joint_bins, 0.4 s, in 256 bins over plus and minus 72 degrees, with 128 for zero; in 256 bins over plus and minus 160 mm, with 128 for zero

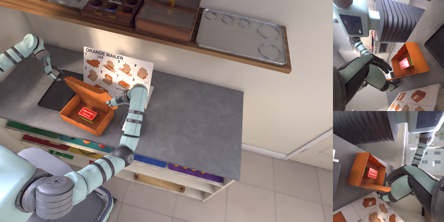R joints 52 21 -8 73 131 -130 -69, 523 -95 1072, 36 50 -79, -79 61 3, 34, tips 13 16 104, 18 62 105, 3 63 106. L joints 56 53 -36 64 160 -119 -96, 520 251 1072, 34 -52 -79, 81 58 -3, 33, tips 13 -16 104, 17 -61 106, 4 -62 105. Torso joints 340. Base. Camera 62 -539 1967, 51 17 -84, 45 -89 9

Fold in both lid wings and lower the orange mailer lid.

121 122 130 136 109 139 127 72 128 130 128 128 122 128 128 121 128 116 129 135 146 109 153 129 62 128 125 128 128 134 128 128 133 128 128 128 128 128
